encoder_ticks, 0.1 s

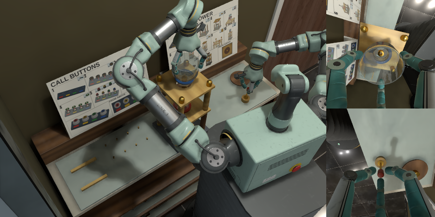R joints 98 50 -111 117 -119 88 -106, 433 -248 103, 0 0 -100, 84 -55 0, 25, tips 0 -21 146, 18 10 147, -18 10 146. L joints 124 30 -83 99 -108 137 -100, 408 124 443, 0 0 -100, -57 -82 0, 93, tips 0 56 147, 48 -25 147, -46 -25 147. Torso joints 331. Base. Camera -392 571 1345, 56 -25 -79, -41 -91 0
3160,2622,781,3385,696,3046,842,25,0,-21,146,18,10,147,-18,10,146,3453,2385,1105,3169,817,3606,905,93,0,56,147,48,-25,147,-46,-25,147,331,0,0,2048

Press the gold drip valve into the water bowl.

3160,2622,781,3385,696,3046,842,19,0,-16,146,14,7,147,-14,8,146,3451,2388,1106,3166,819,3604,902,77,0,34,144,19,-7,141,-19,-9,141,332,0,0,2048
